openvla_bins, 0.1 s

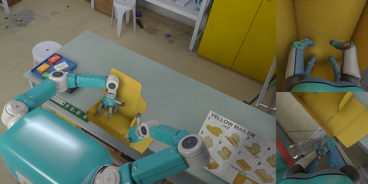R -48 230 1349, -48 32 82, 63 78 6, 0, tips 0 18 115, 16 0 130, 0 24 132, -15 0 130. L -182 121 1573, -20 81 55, 31 59 -75, 56, tips 0 36 123, 33 0 123, 0 -33 123, -36 0 123. Base. Camera 2072, 9 -67 -73

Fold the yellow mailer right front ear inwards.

121 135 130 133 120 121 0 128 128 128 128 128 128 128 128 128 127 128 129 128 128 128 128 128 128 174 128 128 128 128 128 128 128 128 128 128 128 128 128 128 128
